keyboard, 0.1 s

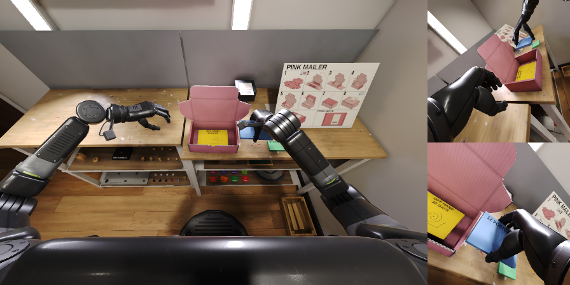R 173 474 392, 1 99 16, 1 -16 99, 85, tips 15 -4 125, 21 97 127, 4 95 125, -13 95 122, -28 95 107. L -211 444 393, 37 91 20, -79 42 -45, 36, tips 15 -21 124, 21 -72 125, 4 -72 125, -12 -73 122, -27 -75 109. Base. Head 0 54. Camera 586, 0 83 56, 100 0 0

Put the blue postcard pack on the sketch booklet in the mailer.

R> a22 w2 x15
